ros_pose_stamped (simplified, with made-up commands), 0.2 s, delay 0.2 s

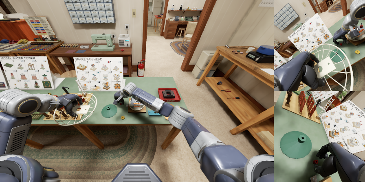R 560 127 31, 5 -3 -100, 63 78 0, 26, tips 15 26 124, 23 67 125, 6 68 125, -10 40 66, -21 39 60. L 382 310 194, 0 -6 -100, -100 0 0, 33, tips 15 -14 124, 16 -79 125, 6 -45 63, -10 -42 56, -22 -42 51. Base. Head 0 45. Camera 106 -6 610, 71 0 -70, 0 -100 0
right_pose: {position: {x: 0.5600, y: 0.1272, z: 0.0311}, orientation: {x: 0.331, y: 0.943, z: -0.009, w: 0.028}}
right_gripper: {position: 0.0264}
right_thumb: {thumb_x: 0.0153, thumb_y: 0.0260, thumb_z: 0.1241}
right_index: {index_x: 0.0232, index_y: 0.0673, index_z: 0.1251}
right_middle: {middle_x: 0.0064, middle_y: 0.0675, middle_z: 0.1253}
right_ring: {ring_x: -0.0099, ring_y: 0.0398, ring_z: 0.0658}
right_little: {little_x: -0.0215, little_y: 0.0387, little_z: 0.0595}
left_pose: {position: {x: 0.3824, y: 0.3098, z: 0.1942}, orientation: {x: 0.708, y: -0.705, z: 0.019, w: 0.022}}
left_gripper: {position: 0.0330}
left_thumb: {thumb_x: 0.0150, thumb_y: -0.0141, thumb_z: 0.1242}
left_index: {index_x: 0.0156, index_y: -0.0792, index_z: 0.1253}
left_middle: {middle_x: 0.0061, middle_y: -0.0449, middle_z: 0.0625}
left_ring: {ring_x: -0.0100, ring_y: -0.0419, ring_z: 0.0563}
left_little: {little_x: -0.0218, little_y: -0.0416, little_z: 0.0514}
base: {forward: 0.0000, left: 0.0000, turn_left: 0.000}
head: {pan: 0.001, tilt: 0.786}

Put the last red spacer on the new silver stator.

right_pose: {position: {x: 0.5601, y: 0.1273, z: 0.0179}, orientation: {x: 0.331, y: 0.943, z: -0.009, w: 0.027}}
right_gripper: {position: 0.0265}
right_thumb: {thumb_x: 0.0154, thumb_y: 0.0253, thumb_z: 0.1241}
right_index: {index_x: 0.0230, index_y: 0.0666, index_z: 0.1251}
right_middle: {middle_x: 0.0063, middle_y: 0.0678, middle_z: 0.1253}
right_ring: {ring_x: -0.0099, ring_y: 0.0398, ring_z: 0.0657}
right_little: {little_x: -0.0213, little_y: 0.0386, little_z: 0.0596}
left_pose: {position: {x: 0.3825, y: 0.3095, z: 0.1946}, orientation: {x: 0.708, y: -0.706, z: 0.019, w: 0.022}}
left_gripper: {position: 0.0179}
left_thumb: {thumb_x: 0.0160, thumb_y: -0.0283, thumb_z: 0.1225}
left_index: {index_x: 0.0164, index_y: -0.0642, index_z: 0.1233}
left_middle: {middle_x: 0.0061, middle_y: -0.0449, middle_z: 0.0624}
left_ring: {ring_x: -0.0104, ring_y: -0.0414, ring_z: 0.0568}
left_little: {little_x: -0.0213, little_y: -0.0412, little_z: 0.0517}
base: {forward: -0.0001, left: 0.0000, turn_left: 0.000}
head: {pan: -0.001, tilt: 0.786}
